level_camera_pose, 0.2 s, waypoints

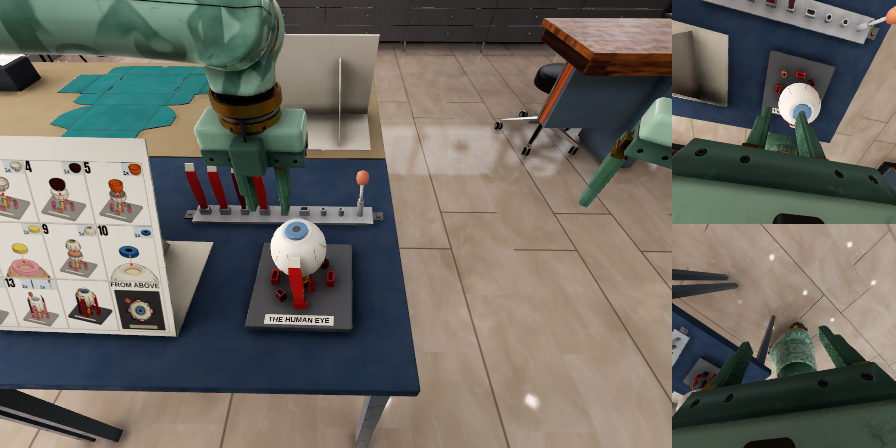R 362 270 265, 1 100 1, 81 0 -59, 93. L -90 289 306, -1 100 1, 100 1 -3, 33. Base. Camera 490, 0 74 67, 100 0 0
R591567316501600501581500441093 L478572326499600501600501497033 B500500500

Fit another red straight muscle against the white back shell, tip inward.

L472573337499600500600501498033
